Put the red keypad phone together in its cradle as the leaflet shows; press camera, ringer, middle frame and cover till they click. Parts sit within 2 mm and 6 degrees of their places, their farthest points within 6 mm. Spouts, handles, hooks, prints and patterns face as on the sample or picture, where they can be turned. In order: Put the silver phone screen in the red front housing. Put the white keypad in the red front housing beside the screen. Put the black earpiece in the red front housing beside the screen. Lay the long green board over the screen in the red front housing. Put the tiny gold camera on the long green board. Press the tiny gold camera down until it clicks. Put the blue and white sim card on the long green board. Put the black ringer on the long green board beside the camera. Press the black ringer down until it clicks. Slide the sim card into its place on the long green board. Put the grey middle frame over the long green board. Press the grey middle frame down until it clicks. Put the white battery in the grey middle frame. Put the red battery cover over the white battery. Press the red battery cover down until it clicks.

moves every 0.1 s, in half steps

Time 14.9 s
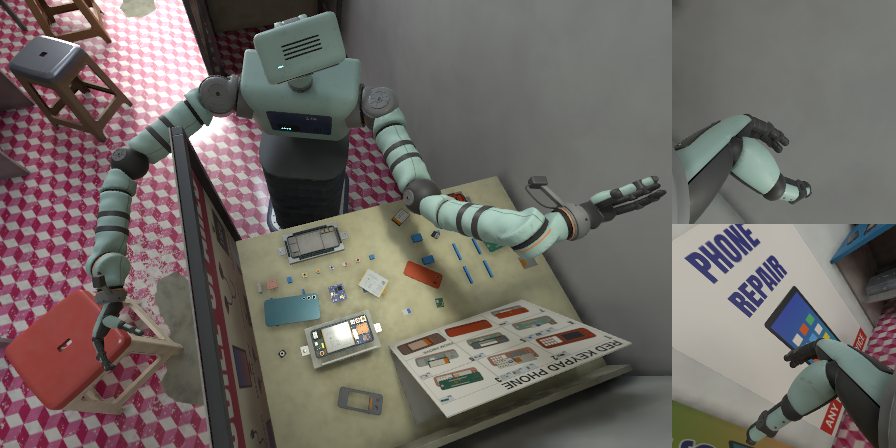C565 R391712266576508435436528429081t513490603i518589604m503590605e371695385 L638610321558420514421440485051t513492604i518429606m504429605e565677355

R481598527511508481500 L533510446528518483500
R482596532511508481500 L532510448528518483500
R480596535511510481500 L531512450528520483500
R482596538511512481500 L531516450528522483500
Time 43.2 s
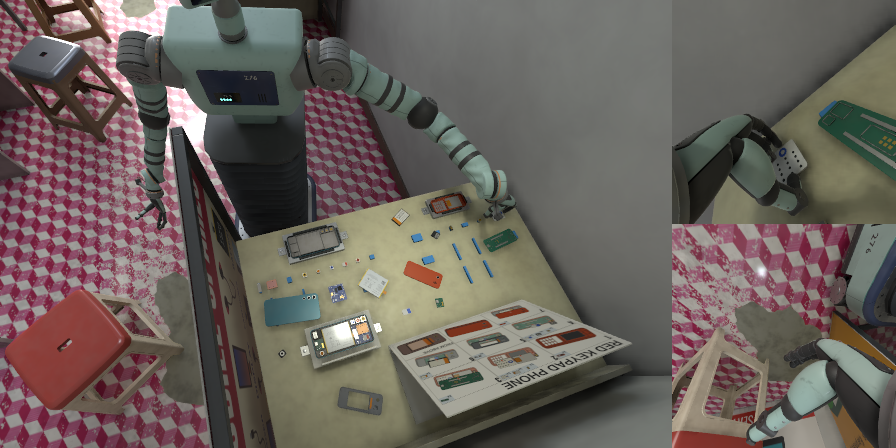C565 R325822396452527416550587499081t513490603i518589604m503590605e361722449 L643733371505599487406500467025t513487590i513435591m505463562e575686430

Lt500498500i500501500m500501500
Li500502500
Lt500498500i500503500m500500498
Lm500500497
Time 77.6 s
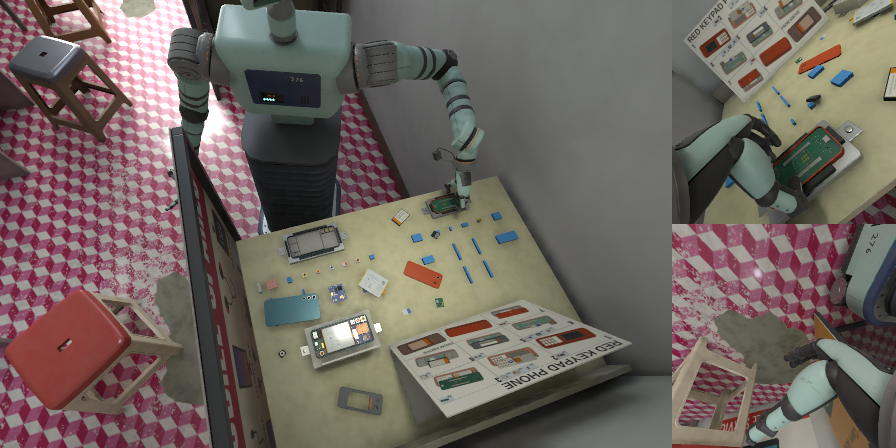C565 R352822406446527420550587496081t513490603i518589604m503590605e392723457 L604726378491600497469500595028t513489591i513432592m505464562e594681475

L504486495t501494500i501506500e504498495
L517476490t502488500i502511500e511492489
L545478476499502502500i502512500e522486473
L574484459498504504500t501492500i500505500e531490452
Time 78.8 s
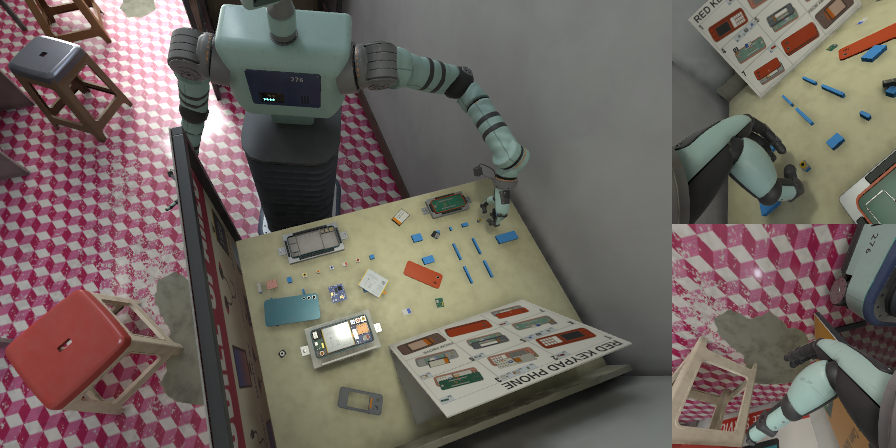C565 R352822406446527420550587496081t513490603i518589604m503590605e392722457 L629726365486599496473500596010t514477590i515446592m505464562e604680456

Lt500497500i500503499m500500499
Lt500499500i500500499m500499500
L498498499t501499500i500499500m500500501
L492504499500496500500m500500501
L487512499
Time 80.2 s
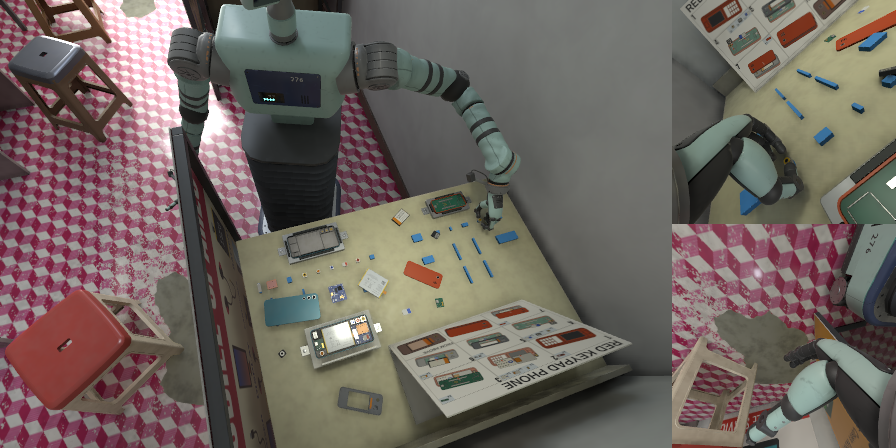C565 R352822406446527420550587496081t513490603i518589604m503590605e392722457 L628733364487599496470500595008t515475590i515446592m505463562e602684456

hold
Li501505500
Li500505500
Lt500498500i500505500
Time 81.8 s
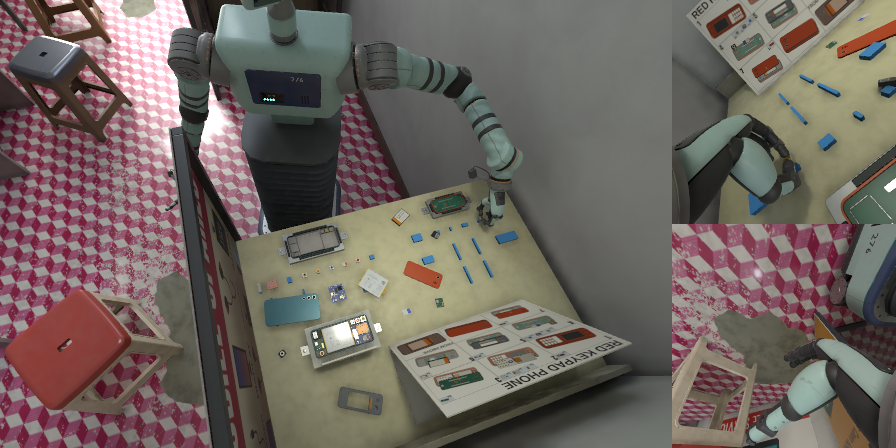C565 R353822406446527420550587496081t513490603i518589604m503590605e392722457 L627727365487599496470500595001t515471590i516453592m505463555e603681458

L468456541
L451468564e474490572
L446486571e464500574
L450500566500500500500
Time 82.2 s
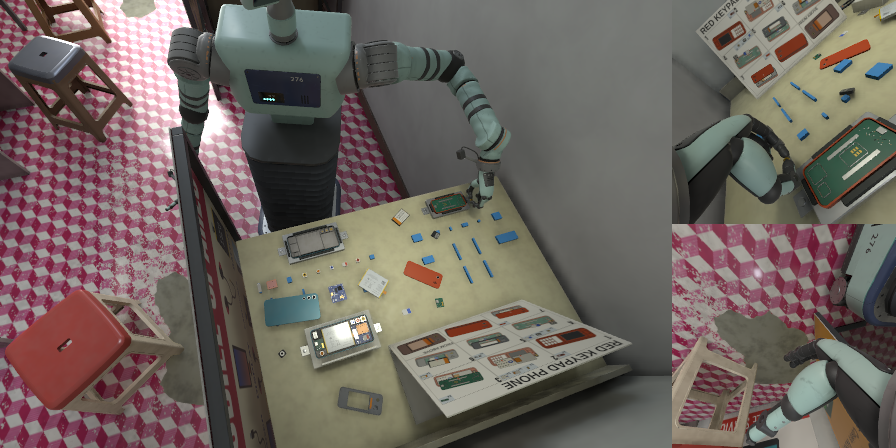C565 R352822406446527420550587496081t513490603i518589604m503590605e392722457 L618722376487599496470500595001t515471590i516453592m505462554e598678471

L465512546
L478520526
L491518511
L497512503
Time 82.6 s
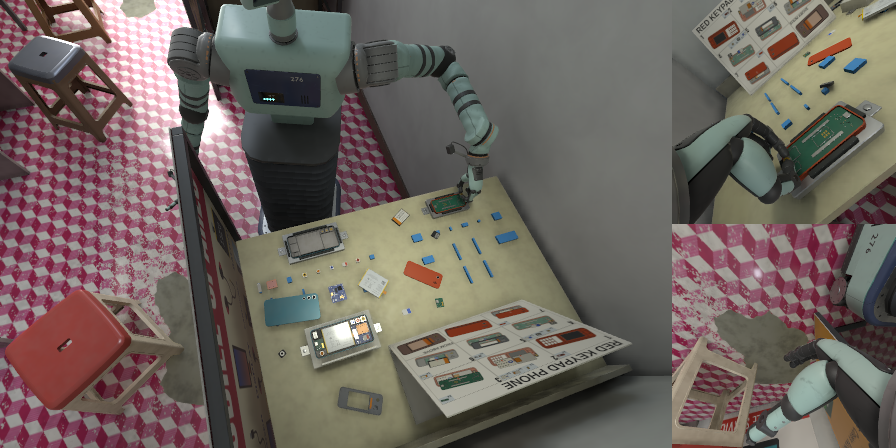C565 R352822406446527420550587496081t513490603i518589604m503590605e392722457 L613726383487599496470500595001t515471590i516453592m505462554e593680478

hold
hold
hold
L498506499500498500500
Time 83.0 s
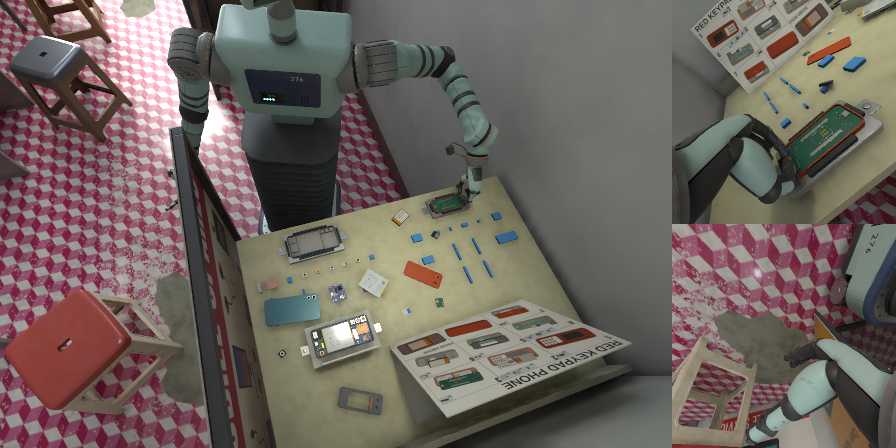C565 R352822406446527420550587496081t513490603i518589604m503590605e392722457 L613727383487599496470500595001t515471590i516453592m505462554e593680478

L498514499500496500500
L500512500
L500506500
hold
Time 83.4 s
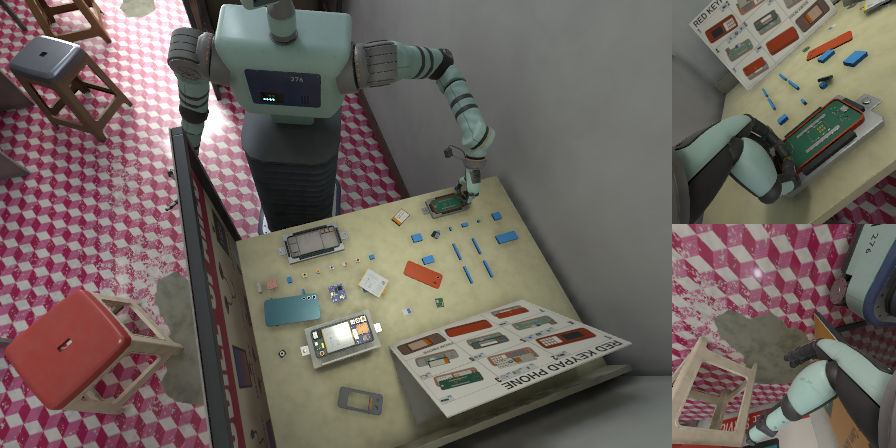C565 R352822406446527420550587496081t513490603i518589604m503590605e392722457 L613730383487599495468500595001t515471590i516453592m505462554e592682478

hold
hold
Lt501496499
Lt500498499i500502499
Lt500500499i500499500
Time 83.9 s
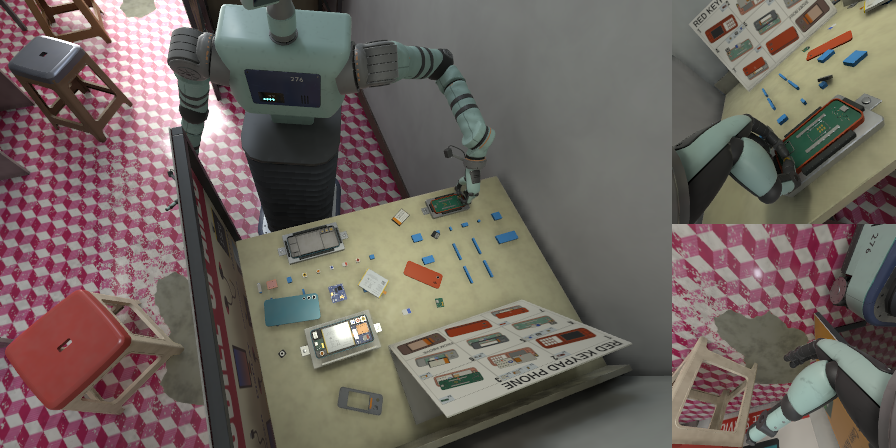C565 R352822406446527420550587496081t513490603i518589604m503590605e392722457 L613730383487599496468500595001t515472590i516453592m505462554e592682478

Lt500501500
Lt500502500i500498500
Lt500503500i500496500m500500501
Lt500501500i499496500m500501504
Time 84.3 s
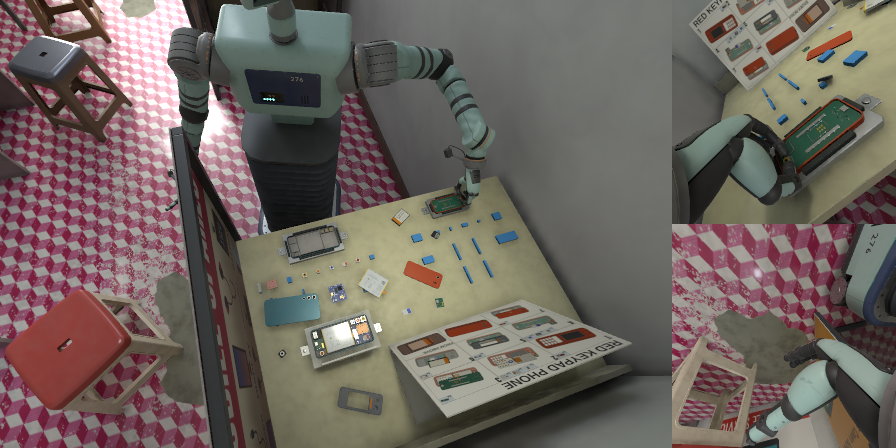C565 R352822406446527420550587496081t513490603i518589604m503590605e392722457 L613730383487599496468500595005t515473590i516450592m505462554e592682478

Lm500501506
Lm500501506
L500492500m500500504
L504484502i500501500m500500503
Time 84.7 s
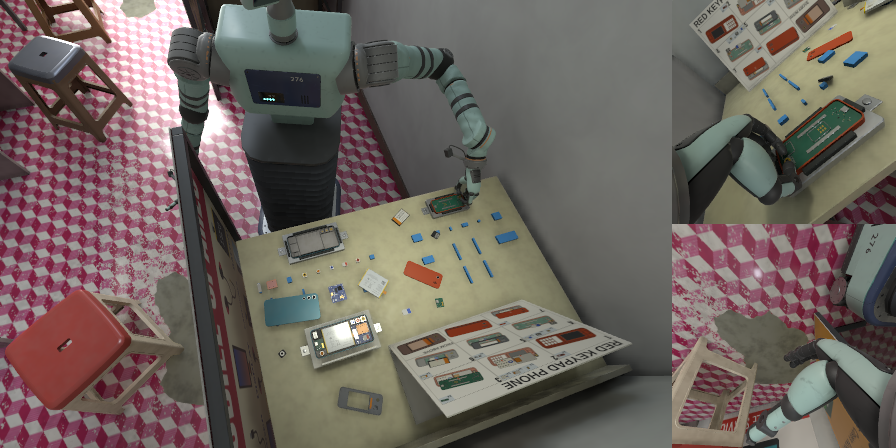C565 R352822406446527420550587496081t513490603i518589604m503590605e392722457 L613729383487599496468500595005t515473590i515448592m505464561e592682478

L506482502t500495500i501505500
L507486503
L506492502i501505500
Lt500497500i500505499
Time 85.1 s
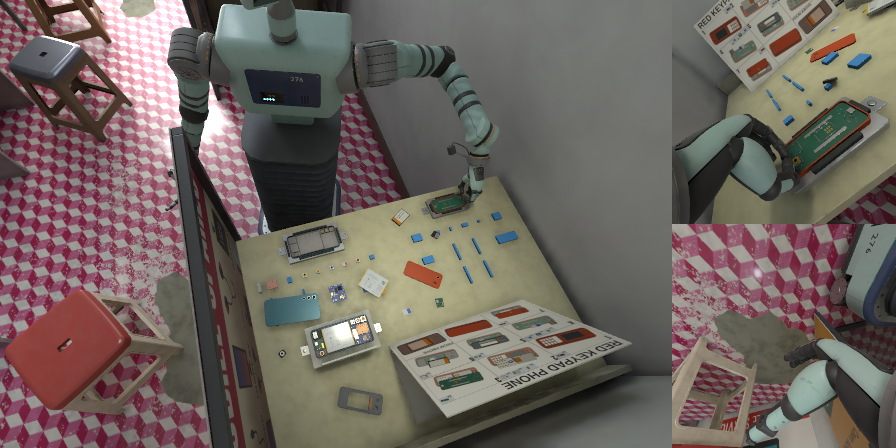C565 R352822406446527420550587496081t513490603i518589604m503590605e392722457 L615727384487599496468500595000t515469590i516454592m505464562e593680478

Li500505499
Lt500497500
Lt500497500
L498498499t500496500
L494500498t500499499i500502499
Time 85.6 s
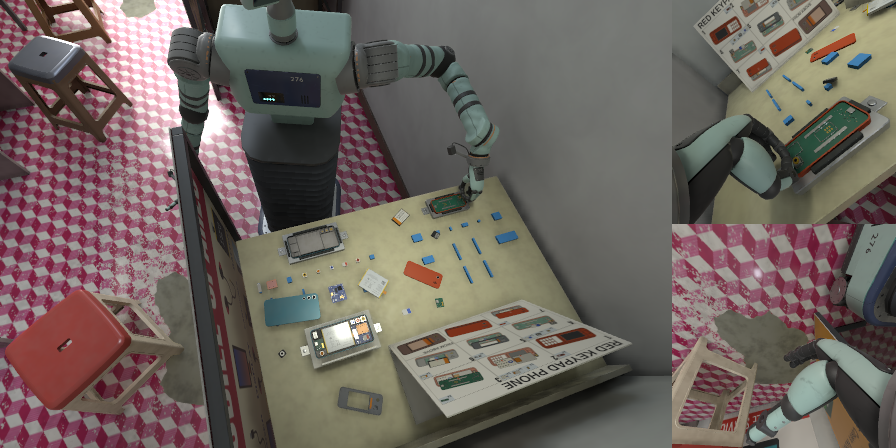C565 R352822406446527420550587496081t513490603i518589604m503590605e392722457 L614727384487599496468500595000t515466591i516457592m505464562e593680478

L491502496t500498499i500503499m500500498
L491502496i501503498m500500497
L494502498
L498504499m500500497
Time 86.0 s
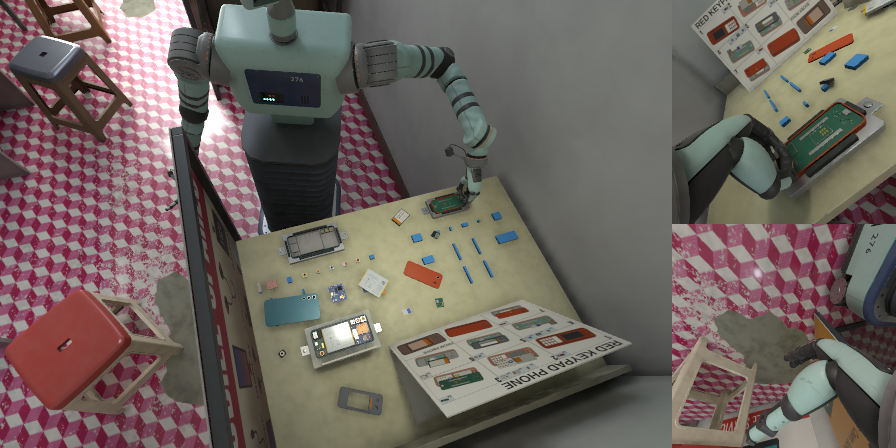C565 R352822406446527420550587496081t513490603i518589604m503590605e392722457 L613728383487599496468500595000t514466591i516457591m505463560e593681478

L500508500
L500508500
L498512499t501495497i501506497
L500516500t502489494i502511493m500500499
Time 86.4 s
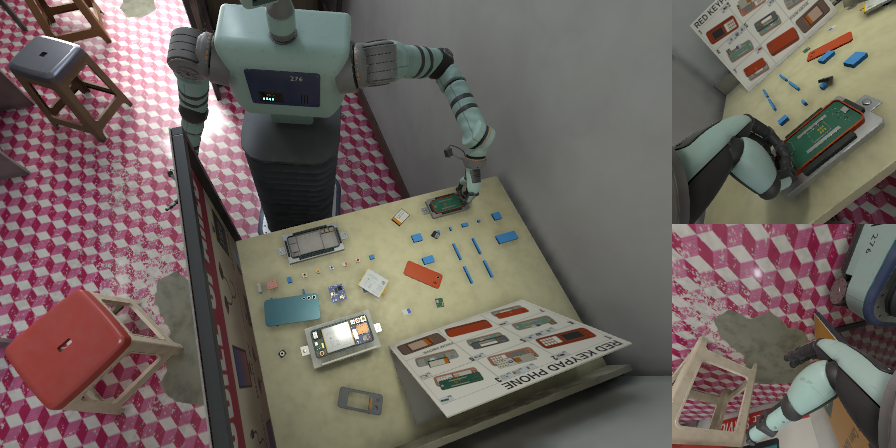C565 R352822407446527420550587496081t513490603i518589604m503590605e392722457 L613729383487599495468501595000t514466589i517458590m505464558e592682477

L500520500t503484490i502515489m500500498
L501522498t503484491m500500497
L503522499
Lt504485492m500500498
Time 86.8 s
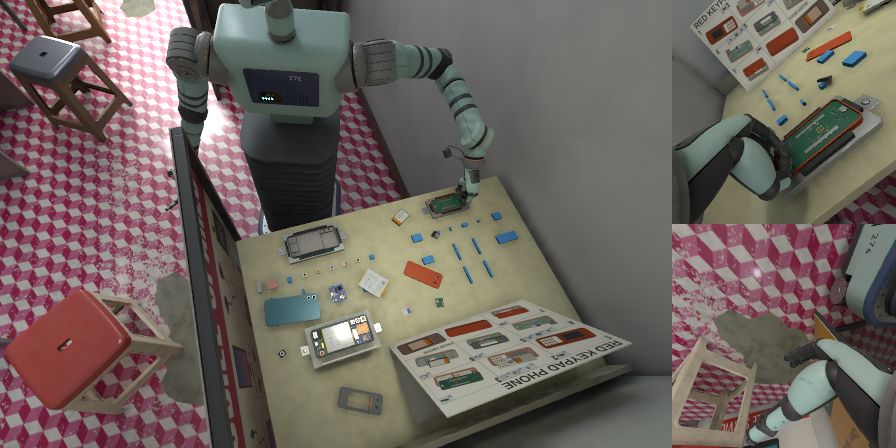C565 R352822407446527420550587495081t513490603i518589604m503590605e392722456 L613730383488599495468501595000t513465588i517458590m505463555e592683477

Lm500499498
hold
hold
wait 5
L502506501i503514491
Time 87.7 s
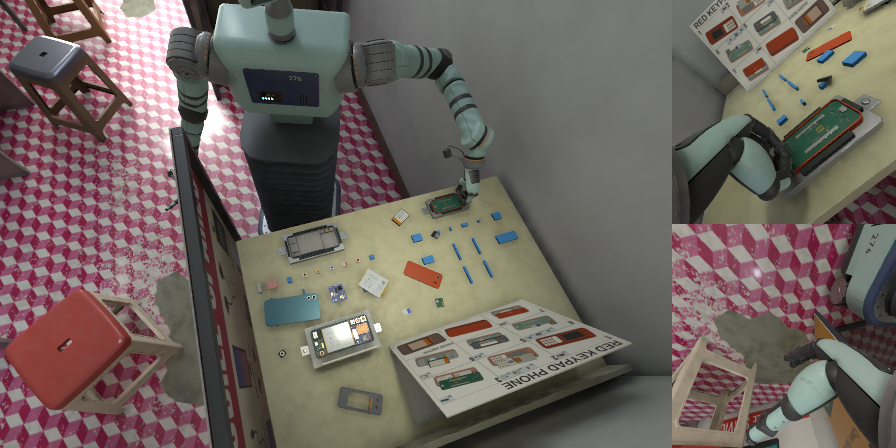C565 R352822407446527420550587495081t513490603i518589604m503590605e392722457 L613730383488599495469501595000t513466588i517458590m505462553e592683477

L502488496t503492496i501507495m500500502
L491460479t501504500i499494500m500500505
L477436458t501512503i498486501m500502507e531472474
L461444433t501513503i498486501m500501507e539482449
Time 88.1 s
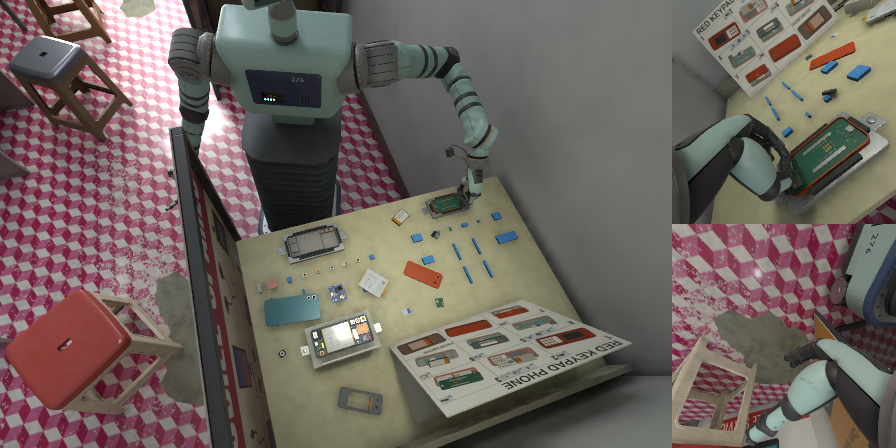C565 R353822406446527420549587496081t513490603i518589604m503590605e392722457 L611722378487599496468500595000t514469589i516453590m505463558e596678474

L452466414m500500502e542494427
L449484405500502500500t500504499m500499502e538502414
L449492405t500501499
L449496405m500500502
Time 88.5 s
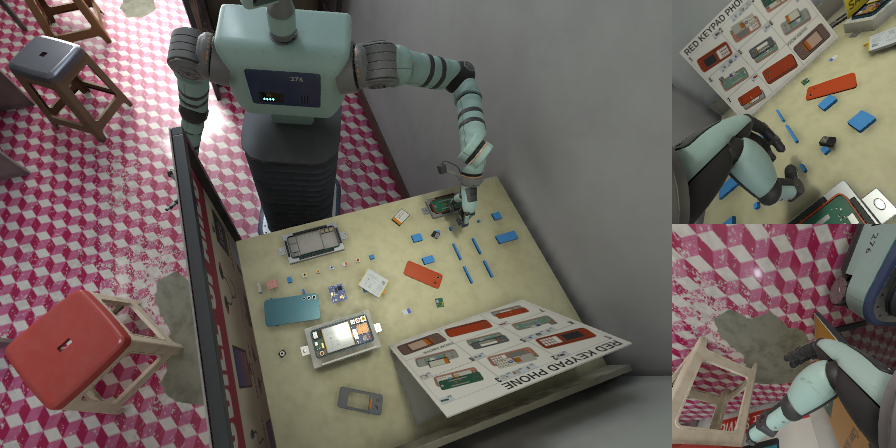C565 R352822406446527420550587496081t513490603i518589604m503590605e392722456 L600718358487599496469500595012t514478590i515443591m505463561e605677456

L449498405
L447496406
L447496406497502501500e501516396
L447496404e488526395
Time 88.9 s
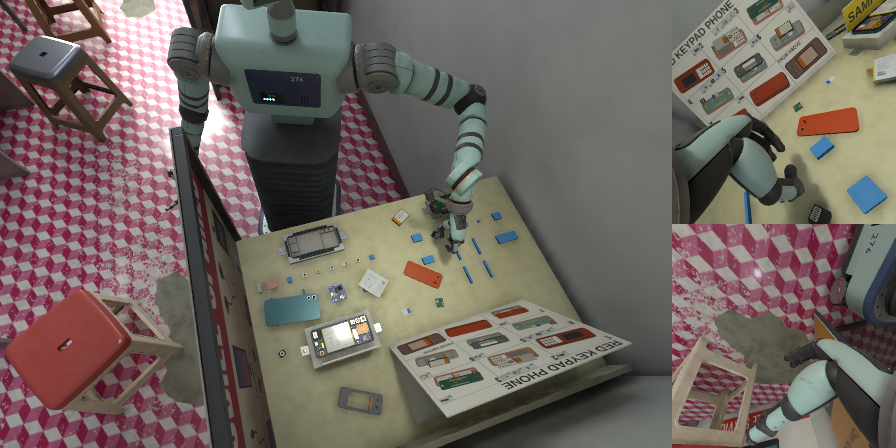C565 R352822406446527420550587496081t513490603i518589604m503590605e392722457 L589718337488599496469500595012t514478590i515443591m505463562e608678433

L447498404499502502500e478530393
L446496406e468530395
L447498406
L447500406
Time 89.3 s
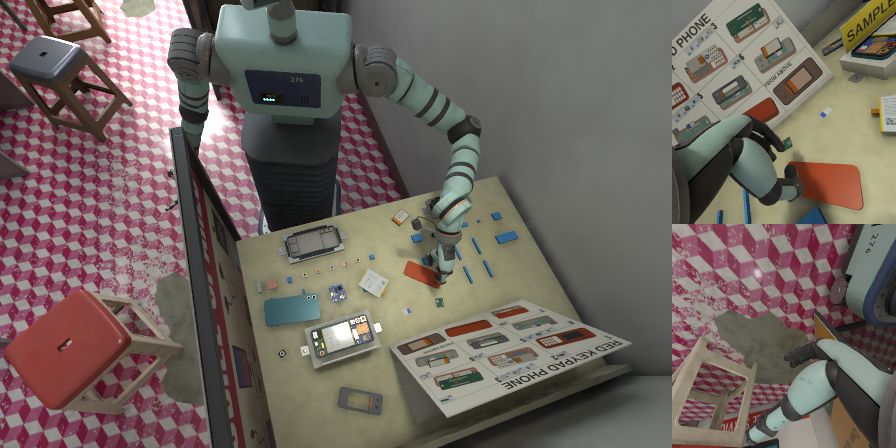C565 R352822406446527420550587496081t513490603i518589604m503590605e392722457 L578718316487599496470500595012t514478590i515443591m505463562e601684409

L444504407498502499500
L448512413
L455524422
L468536447
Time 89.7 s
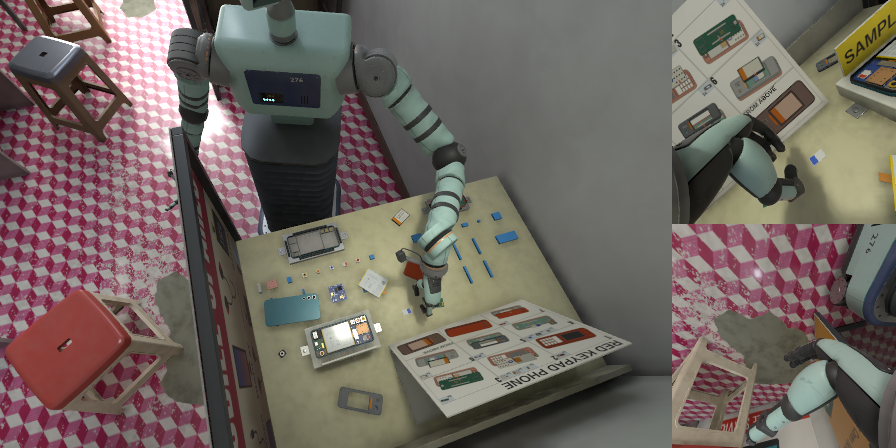C565 R352822406446527420550587496081t513490603i518589604m503590605e392722457 L568721296487599496470500595012t514478590i515443591m505463562e589688390

L482540475
L492532494
L497520501
hold
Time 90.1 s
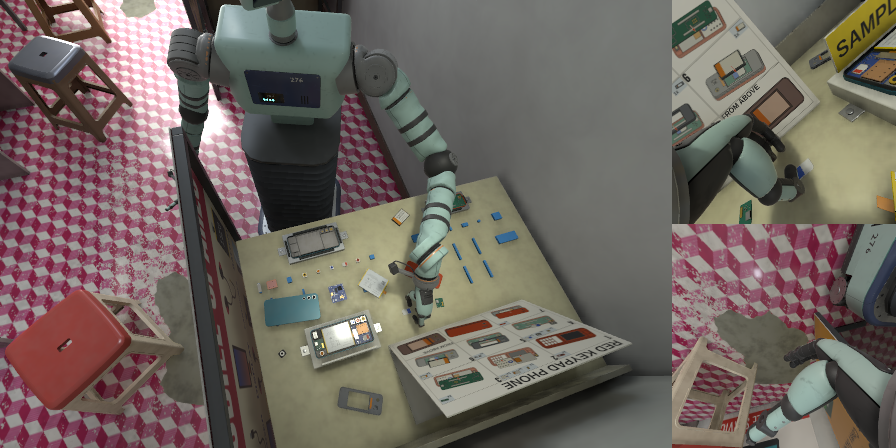C565 R352822406446527420550587496081t513490603i518589604m503590605e392722457 L565729293487599496470500596012t514478590i515443591m505463562e585691388

hold
L499498502
hold
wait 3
L500496504
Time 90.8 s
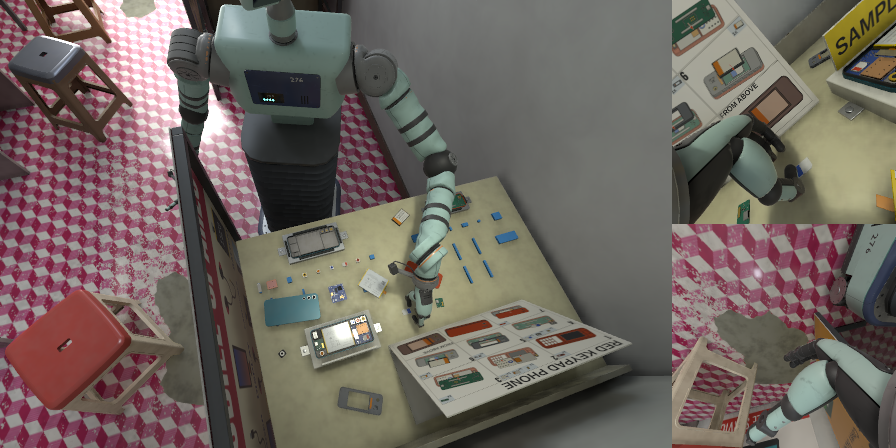C565 R352822406446527420550587496081t513490603i518589604m503590605e392722457 L565729293487599496471500596012t514478590i515443591m505463562e585691388

hold
hold
hold
L497506501
L493516501
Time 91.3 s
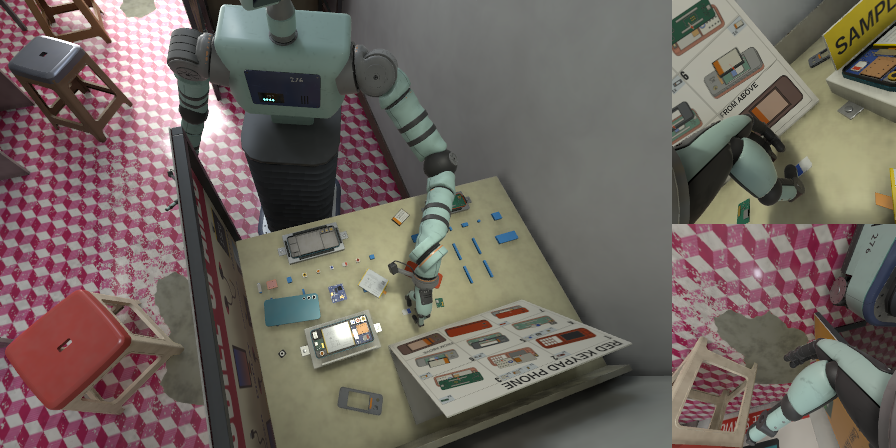C565 R352822406446527420550587496081t513490603i518589604m503590605e392722457 L565730293487599496471500596012t514478590i515443591m505463562e585692388

L491522501
L493524501
L497518501
L499508502
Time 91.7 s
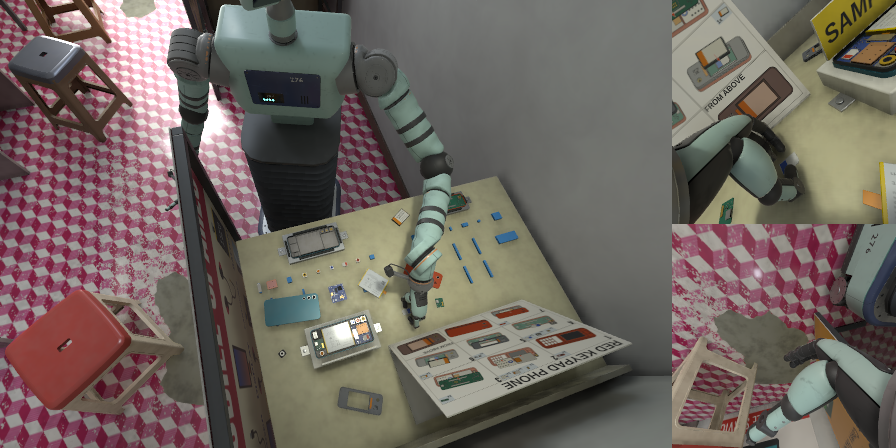C565 R352822406446527420550587496081t513490603i518589604m503590605e392722457 L564735293487599496471500596012t514478590i515443591m505463562e583694388

L499502502
hold
Lt500501501
Lt500498501i500502501
Lt500496501i500504501
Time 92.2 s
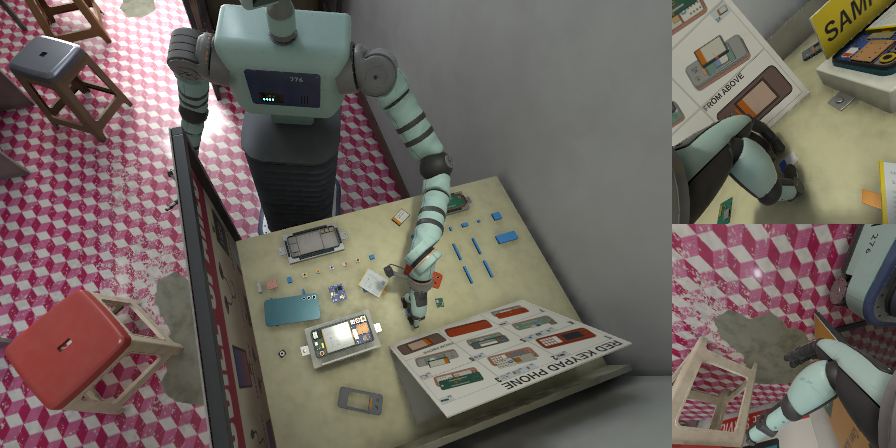C565 R352822406446527420550587496081t513490603i518589604m503590605e392722457 L564735293487599496471500596010t514477590i515444591m505463562e583694388

Li500505500
Lt500497500i500505500
Lt500498500i500505500
Li500505500
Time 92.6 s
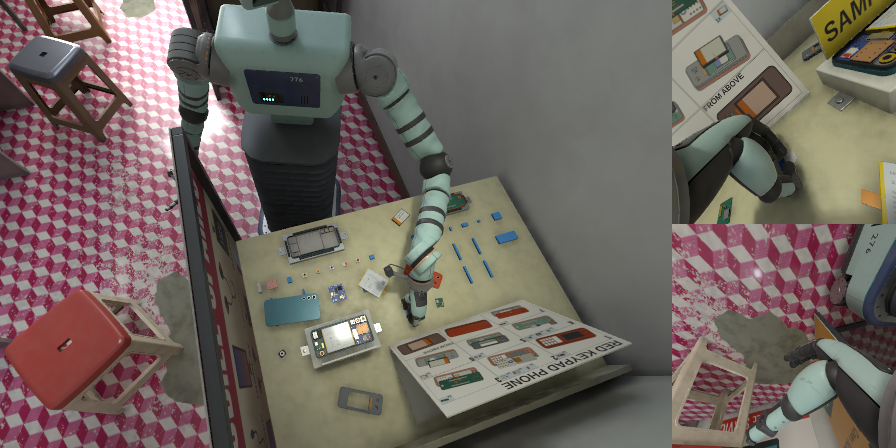C565 R352822406446527420550587496081t513490603i518589604m503590605e392722457 L564735293487599496471500596004t514473590i515450592m505463562e583694388

Lt500498500i500505500
Lt500501499i500501499
Lt501498499i501503498m500500497
hold
Lt500497499
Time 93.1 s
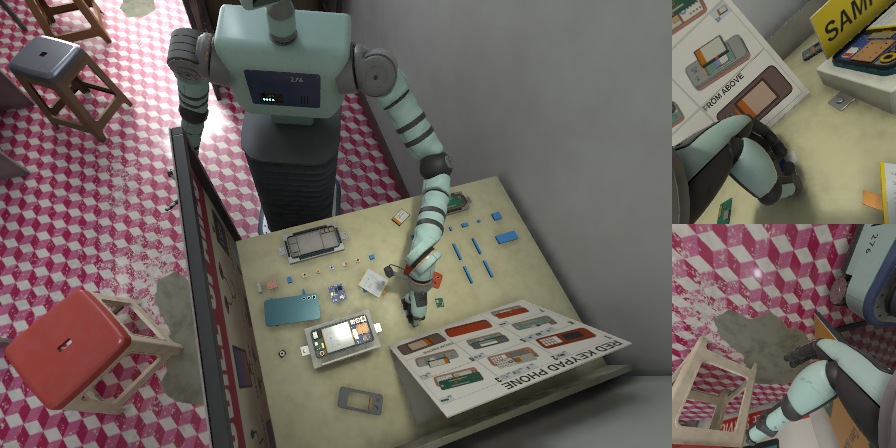C565 R352822406446527420550587496081t513490603i518589604m503590605e392722457 L564735293487599496470500596004t515474590i516450591m506463560e583694388

Li500504499m500500497
hold
hold
L501492503m500500497
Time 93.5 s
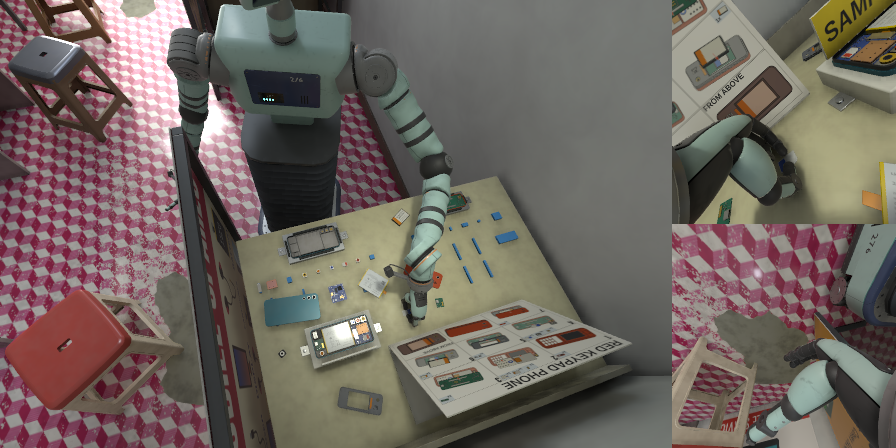C565 R352822406446527420550587496081t513490603i518589604m503590605e392722457 L564735293487599496471500596004t514474590i515451592m506463557e583694388

L500482504
L500460504
L504442510
L517434537
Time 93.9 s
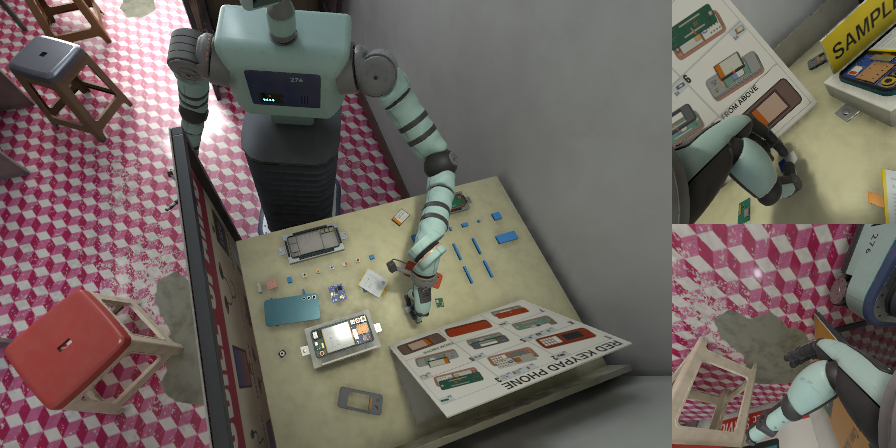C565 R352822406446527420550587496081t513490603i518589604m503590605e392722457 L565726295487599495470501596004t514474590i515451592m506463555e585692389

L528436566
L538454585
L544476597
L546490602
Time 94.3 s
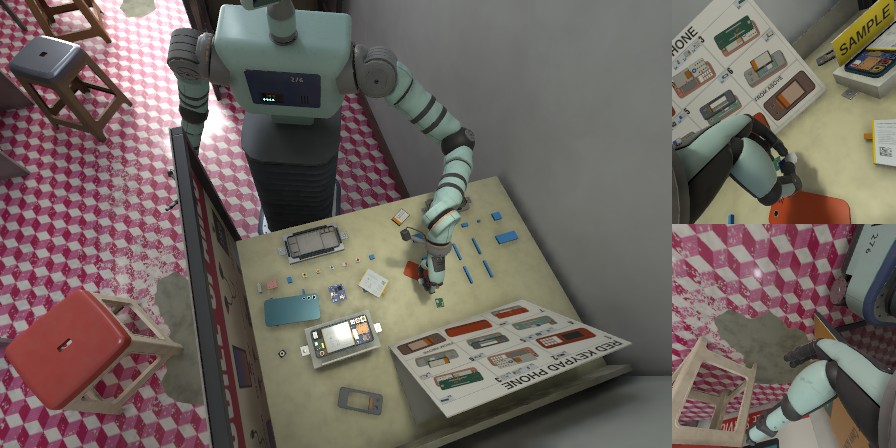C565 R352822406446527420550587496081t513490603i518589604m503590605e392722457 L573718314488599495470501596004t514474590i515451592m506463555e598686404

L546496602
L544498601e539470603
L544498601e529470606
L546498602e519470608
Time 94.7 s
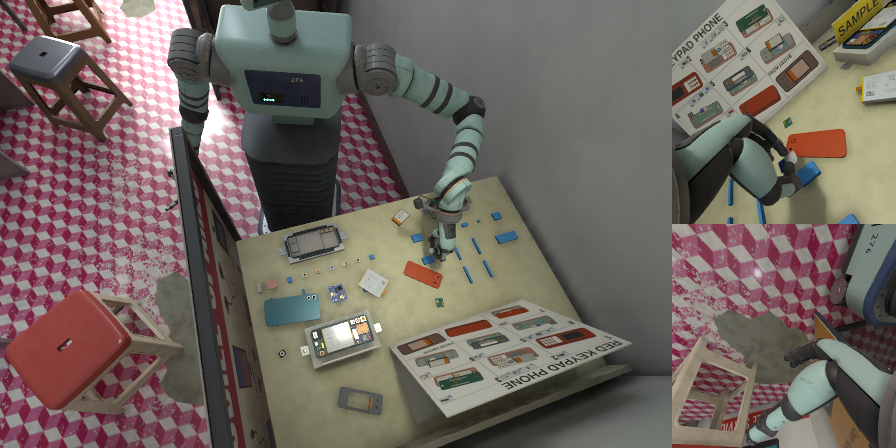C565 R352822406446527420550587496081t513490603i518589604m503590605e392723457 L583718336487599495471501596004t514474590i515451592m506463555e607680427

L546498602e509474612
L545498604e496482611
L546498602e485490613
L546502602
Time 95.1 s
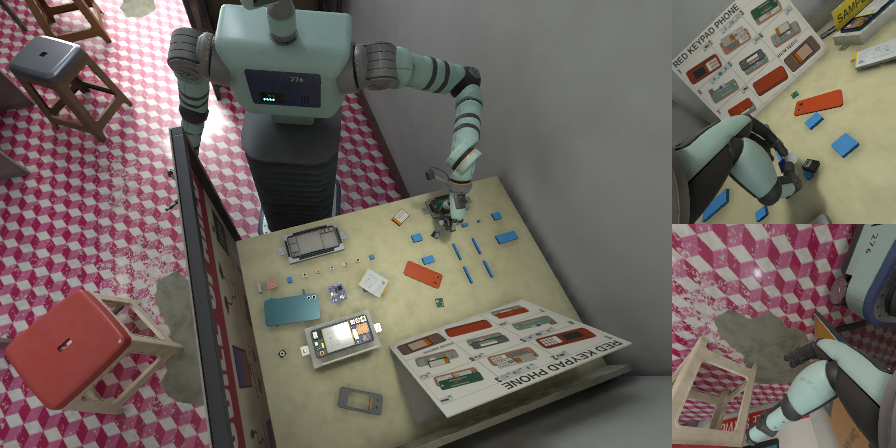C565 R352822406446527420550587496081t513490603i518589604m503590605e392722457 L593718358487599495471501596004t514474590i515451592m506463555e606676452

L545506599501498498500
L540514591
L535524576
L524532547
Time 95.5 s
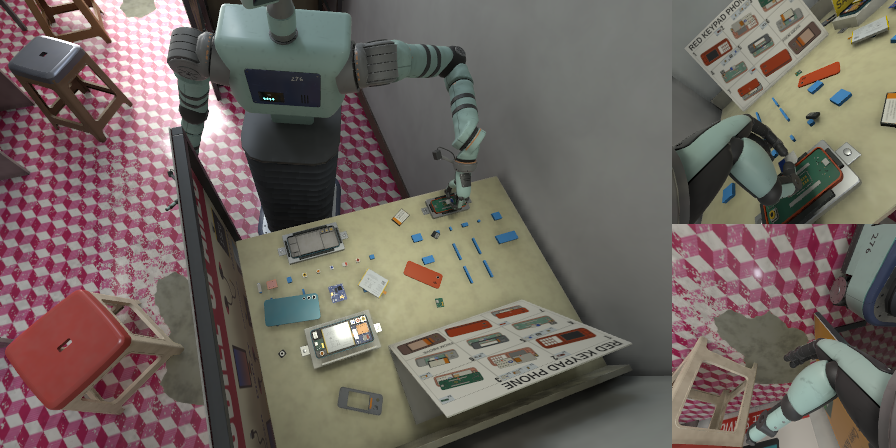C565 R352822406446527420550587496081t513490603i518589604m503590605e392722456 L601722376487599495470501595004t514474590i515451592m506463555e598676472

L510532522
L502524505
L500512500
L500504500
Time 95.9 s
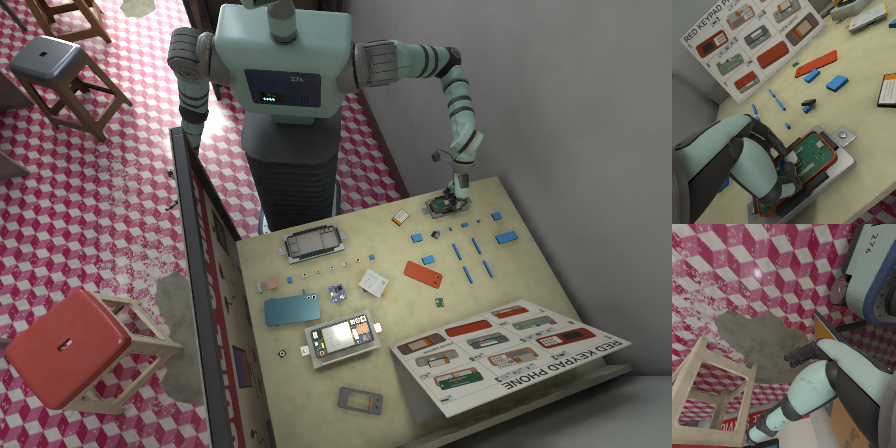C565 R352822406446527420550587496081t513490603i518589604m503590605e392722456 L602727377487599495470501595004t514474590i515451592m506463555e596678474

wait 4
L498498499
hold
L498498499
hold
hold
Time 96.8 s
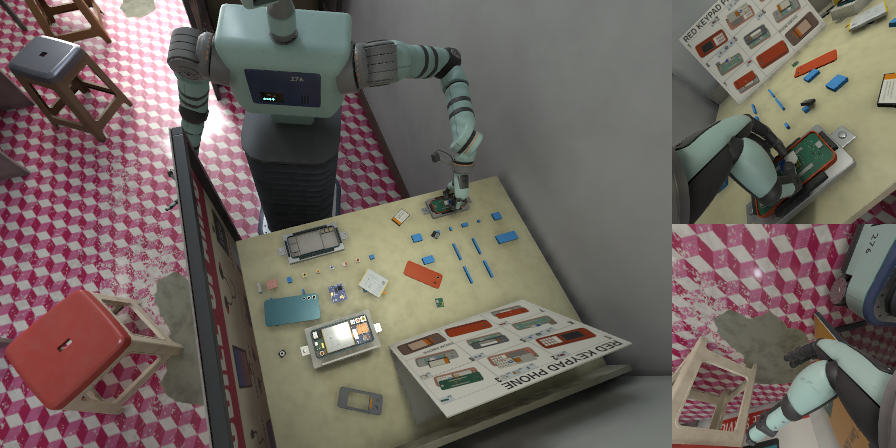C565 R352822406446527420550587496081t513490603i518589604m503590605e392722456 L602728377488599496470501595004t514474590i515451592m506463555e596679474

L500504500500498500500
L499510502500494500500
L499510502
L499506502
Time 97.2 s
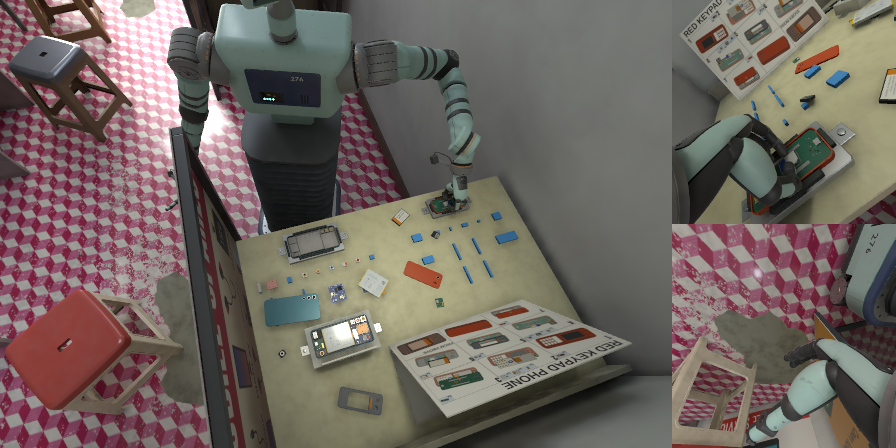C565 R352822406446527420550587496081t513490603i518589604m503590605e392722456 L602730377488599495468501595004t514474590i515451592m506463555e595680474

L499502502
hold
L498498499
hold
Lt501498499i501503498m500499499
Lt500499500i500501500m500500499
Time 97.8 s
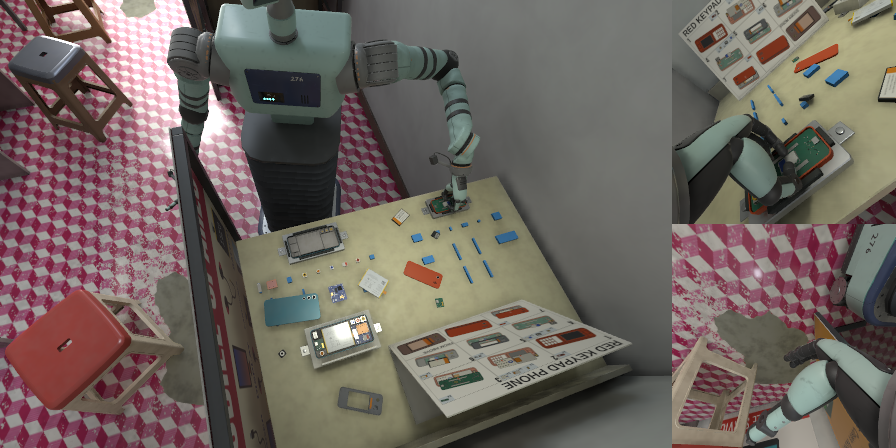C565 R352822406446527420550587496081t513490603i518589604m503590605e392722456 L602730377488599495468501595004t515474590i515451592m506463555e595681474

Lt500501500i500499500m500501500
Lt500502500i500498500m500501501
Lt500502500i500497500
Lt499503500i499497500
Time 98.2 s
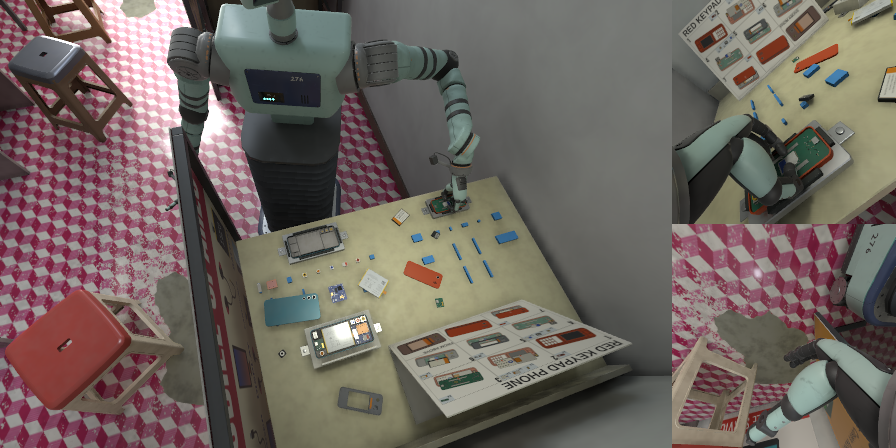C565 R352822406446527420550587496081t513490603i518589604m503590605e392722456 L602730377488599495468501595006t515475590i515450592m506464555e595681474

Lt499501500
hold
Lt500499500i500499500
hold
L500496500
L502486501e502496501
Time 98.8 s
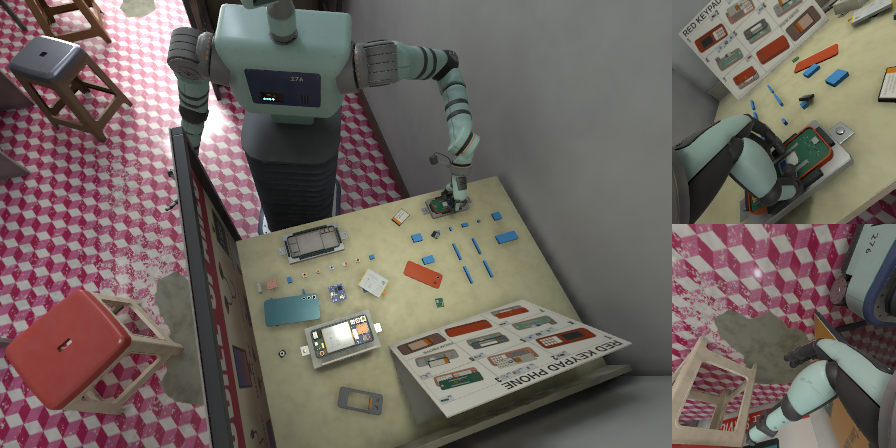C565 R352822406446527420550587496081t513490603i518589604m503590605e392722456 L602730377488599495468501595008t514476590i515447592m506464555e595681474

L504476502i500498500m500500503e504490502
L506478502m500500505e506486502
L507482503i500499500m500500505e504488502
Lm500500504e502494501
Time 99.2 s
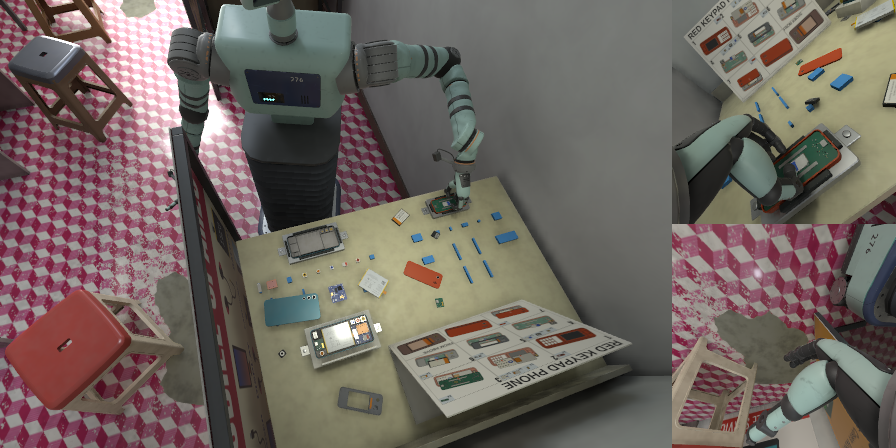C565 R352822406446527420550587496081t513490603i518589604m503590605e392722457 L603727378488599495468501595009t514476590i515445592m506464559e596678475

hold
L500498500
hold
L500494500
L497484501
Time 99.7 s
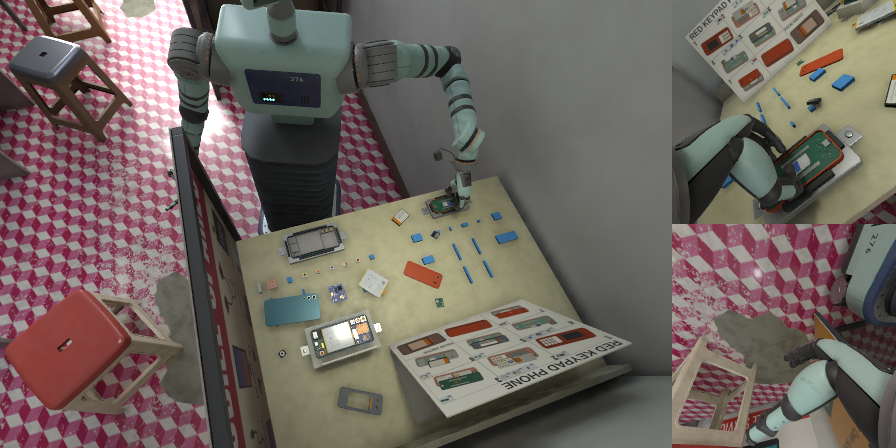C565 R352822406446527420550587496081t513490603i518589604m503590605e392722457 L604726378488599495468501595009t514476590i515445592m506464562e596678475

L494470500500502500500
L474452495500508500500
L451442492500514500500
L441452490502516501500
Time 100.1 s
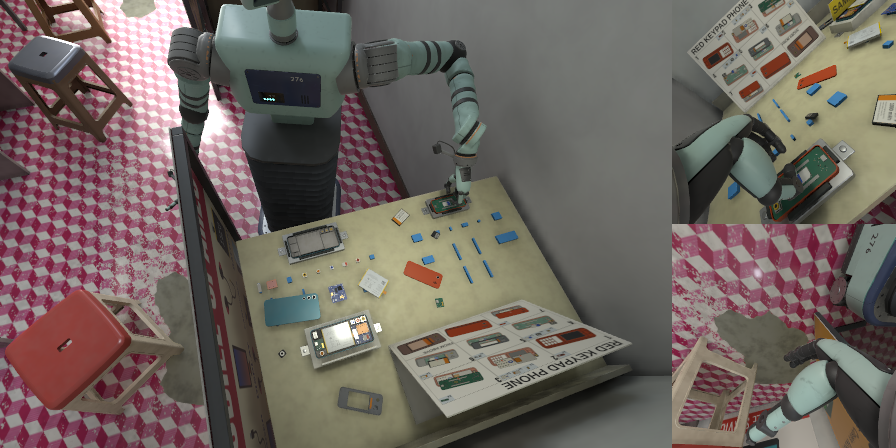C565 R352822406446527420550587496081t513490603i518589604m503590605e392722457 L598717377488599496473501596009t514476590i515445592m506464562e598672475

L443468491502516501500e512488488
L457484493500512500500e506500492
L474494495500508500500
L487498499
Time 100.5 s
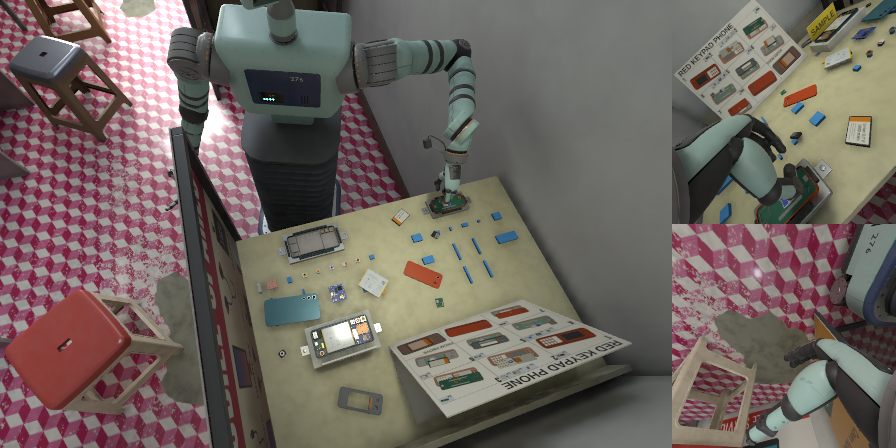C565 R352822406446527420550587496081t513490603i518589604m503590605e392722456 L589713375488599498482500598009t514476590i515445592m506464562e600670472

L496498500
hold
hold
B502503496
B510512483
